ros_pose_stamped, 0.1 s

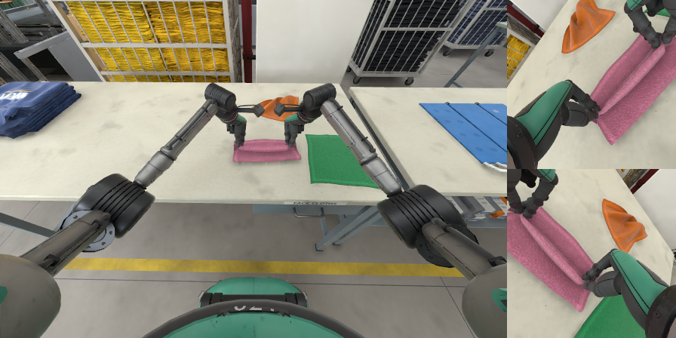R 606 -139 839, -21 -5 -98, 94 25 -22, 0, tips 15 38 125, 26 49 125, 8 52 125, -10 43 56, -22 41 51. L 607 55 837, -21 5 -98, -94 26 22, 0, tips 14 -40 125, 24 -51 126, 5 -51 125, -10 -43 56, -22 -42 51. Base. Head 0 45. Camera 137 0 1283, 61 0 -79, 0 -100 0
right_pose: {position: {x: 0.6061, y: -0.1391, z: 0.8390}, orientation: {x: -0.608, y: -0.786, z: 0.086, w: 0.069}}
right_gripper: {position: 0.0000}
right_thumb: {thumb_x: 0.0152, thumb_y: 0.0378, thumb_z: 0.1253}
right_index: {index_x: 0.0256, index_y: 0.0488, index_z: 0.1252}
right_middle: {middle_x: 0.0083, middle_y: 0.0525, middle_z: 0.1255}
right_ring: {ring_x: -0.0100, ring_y: 0.0430, ring_z: 0.0559}
right_little: {little_x: -0.0218, little_y: 0.0414, little_z: 0.0508}
left_pose: {position: {x: 0.6075, y: 0.0550, z: 0.8368}, orientation: {x: 0.602, y: -0.791, z: -0.084, w: 0.068}}
left_gripper: {position: 0.0000}
left_thumb: {thumb_x: 0.0142, thumb_y: -0.0404, thumb_z: 0.1252}
left_index: {index_x: 0.0240, index_y: -0.0510, index_z: 0.1260}
left_middle: {middle_x: 0.0051, middle_y: -0.0514, middle_z: 0.1250}
left_ring: {ring_x: -0.0101, ring_y: -0.0428, ring_z: 0.0561}
left_little: {little_x: -0.0219, little_y: -0.0419, little_z: 0.0508}
base: {forward: 0.0000, left: 0.0000, turn_left: 0.000}
head: {pan: 0.001, tilt: 0.779}

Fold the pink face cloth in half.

right_pose: {position: {x: 0.6068, y: -0.1404, z: 0.8359}, orientation: {x: -0.608, y: -0.786, z: 0.087, w: 0.068}}
right_thumb: {thumb_x: 0.0195, thumb_y: 0.0745, thumb_z: 0.1074}
right_index: {index_x: 0.0177, index_y: 0.0318, index_z: 0.1175}
right_middle: {middle_x: 0.0043, middle_y: 0.0369, middle_z: 0.1160}
right_ring: {ring_x: -0.0104, ring_y: 0.0425, ring_z: 0.0559}
right_little: {little_x: -0.0214, little_y: 0.0413, little_z: 0.0511}
left_pose: {position: {x: 0.6072, y: 0.0561, z: 0.8340}, orientation: {x: 0.603, y: -0.791, z: -0.086, w: 0.066}}
left_thumb: {thumb_x: 0.0192, thumb_y: -0.0758, thumb_z: 0.1077}
left_index: {index_x: 0.0188, index_y: -0.0332, index_z: 0.1180}
left_middle: {middle_x: 0.0044, middle_y: -0.0370, middle_z: 0.1168}
left_ring: {ring_x: -0.0107, ring_y: -0.0424, ring_z: 0.0558}
left_little: {little_x: -0.0215, little_y: -0.0419, little_z: 0.0507}
base: {forward: 0.0001, left: 0.0000, turn_left: 0.000}
